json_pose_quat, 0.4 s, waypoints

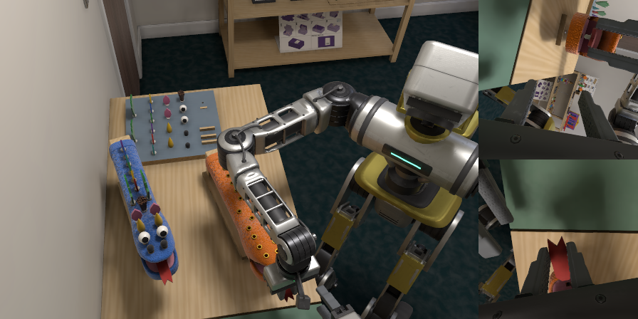R 458 -66 113, -1 0 -100, 88 -47 0, 23. L 415 5 87, -44 -84 -31, -15 -28 95, 56. Base. Camera 887 134 1107, -51 -41 -76, -63 78 1
{"right": {"position": [0.458, -0.066, 0.113], "rotation": [0.000, 0.857, 0.515, -0.004], "gripper": 0.023}, "left": {"position": [0.415, 0.005, 0.087], "rotation": [0.569, 0.788, -0.193, -0.137], "gripper": 0.056}, "base": [0.000, 0.000, 0.000]}

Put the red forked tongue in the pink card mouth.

{"right": {"position": [0.439, -0.100, 0.107], "rotation": [0.000, 0.857, 0.515, 0.001], "gripper": 0.000}, "left": {"position": [0.434, -0.012, 0.085]}}
